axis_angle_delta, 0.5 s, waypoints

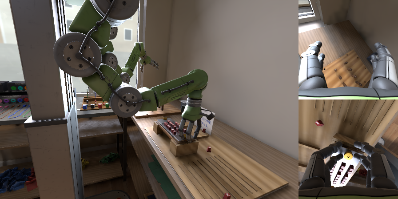R 415 -169 102, 0 0 -100, -92 -40 0, 28, tips 19 -22 147, 18 22 146, -18 22 146, -18 -22 147. L 499 572 352, 59 52 -62, 78 -57 26, 126, tips 18 74 147, 18 -74 147, -18 -74 147, -18 74 147. Base. Camera 26 -619 425, 36 89 -27, 93 -36 5

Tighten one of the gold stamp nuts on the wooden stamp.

right position: 1.1 1.6 0.1; rotation: 0.00 0.00 1.00 63.3; gripper: 2.8; thumb: 0.0 0.0 0.0; index: 0.0 0.1 0.0; middle: 0.0 0.0 0.0; ring: 0.0 0.1 0.0
left position: 0.0 0.0 0.0; rotation: -0.42 0.76 -0.49 0.4
base: 0.0 0.0 0.0
